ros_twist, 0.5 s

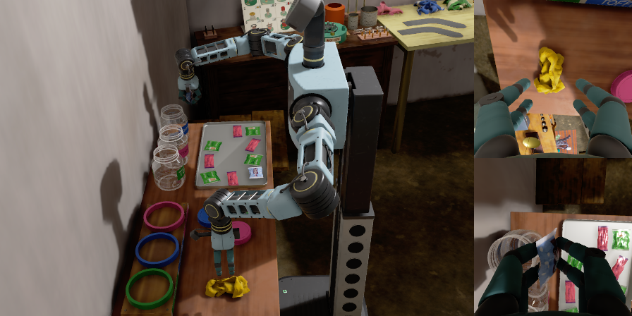R 512 -473 187, 2 -30 -95, -100 -5 0, 4, tips 19 -9 130, 19 11 130, -19 10 130, -19 -9 130. L 334 382 116, 0 1 -100, 6 -100 -1, 66, tips 19 41 131, 19 -41 131, -19 -41 131, -19 41 131. Base. Camera 204 1459 1272, 6 -81 -59, -100 -3 -6

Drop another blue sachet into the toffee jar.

right_twist: {linear: {x: 0.132, y: 0.034, z: -0.031}, angular: {x: -0.25, y: -0.03, z: 0.26}}
right_gripper: {position: 0.000}
right_thumb: {thumb_x: 0.000, thumb_y: 0.000, thumb_z: 0.000}
right_index: {index_x: 0.000, index_y: 0.000, index_z: 0.000}
right_middle: {middle_x: 0.000, middle_y: 0.000, middle_z: 0.000}
right_ring: {ring_x: 0.000, ring_y: 0.000, ring_z: 0.000}
left_twist: {linear: {x: 0.001, y: 0.001, z: 0.000}, angular: {x: 0.00, y: 0.00, z: 0.00}}
left_gripper: {position: 0.067}
left_thumb: {thumb_x: 0.000, thumb_y: 0.000, thumb_z: 0.000}
left_index: {index_x: 0.000, index_y: 0.000, index_z: 0.000}
left_middle: {middle_x: 0.000, middle_y: 0.000, middle_z: 0.000}
left_ring: {ring_x: 0.000, ring_y: 0.000, ring_z: 0.000}
cmd_vel: {linear: {x: 0.000, y: 0.000}, angular: {z: 0.000}}
